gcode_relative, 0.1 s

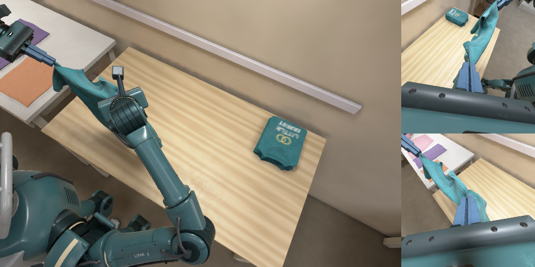R 427 -79 1312, 43 69 -59, 85 -53 1, 3. L 418 193 1308, 24 -78 -58, -95 -30 1, 2. Base. Camera 192 -465 1844, 41 21 -89, 51 -86 3

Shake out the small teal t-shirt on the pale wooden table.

T1 G91 G1 X-0.1 Y-0.4 Z-2.1 A-0.6 B0.5 C-3.8 S2.8
T2 G91 G1 X-0.2 Y-0.3 Z-1.4 A0.8 B0.4 C1.2 S1.8
